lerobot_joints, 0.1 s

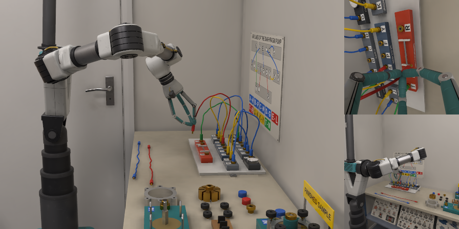R joints 117 43 -114 115 -106 62 114, 582 -101 148, 50 8 -86, -70 62 -35, 1, tips 0 -6 200, 6 4 198, -5 5 200. Torso joints 310. Base. Camera 350 -1933 583, 8 97 -21, 100 -8 0
{"j1.pos": 117.1, "j2.pos": 43.1, "j3.pos": -113.5, "j4.pos": 114.5, "j5.pos": -106.3, "j6.pos": 62.3, "j7.pos": 113.9, "grip.pos": 1, "thumb_x.pos": 0.0, "thumb_y.pos": -6.3, "thumb_z.pos": 199.5, "index_x.pos": 6.5, "index_y.pos": 3.9, "index_z.pos": 197.5, "middle_x.pos": -5.4, "middle_y.pos": 5.1, "middle_z.pos": 200.3, "t1.pos": 310.5, "forward.pos": 0.0, "left.pos": 0.0, "turn_left.pos": 0.0}

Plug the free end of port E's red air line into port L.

{"j1.pos": 113.7, "j2.pos": 39.4, "j3.pos": -112.0, "j4.pos": 117.8, "j5.pos": -122.7, "j6.pos": 59.1, "j7.pos": 131.3, "grip.pos": 0, "thumb_x.pos": 0.0, "thumb_y.pos": 0.8, "thumb_z.pos": 197.1, "index_x.pos": 3.8, "index_y.pos": 2.2, "index_z.pos": 196.8, "middle_x.pos": 5.6, "middle_y.pos": -2.8, "middle_z.pos": 195.6, "t1.pos": 310.2, "forward.pos": -0.1, "left.pos": 0.0, "turn_left.pos": 0.0}
